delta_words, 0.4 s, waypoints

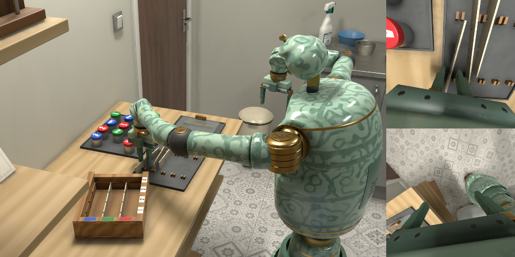R 355 830 1721, 0 100 0, 81 0 -59, 110. L -179 934 1447, 1 100 -1, 88 -1 -47, 26. Base. Camera 1820, 0 48 88, 100 -1 0

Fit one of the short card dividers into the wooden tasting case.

R right 0 L down 1 tipaway 0 close 26
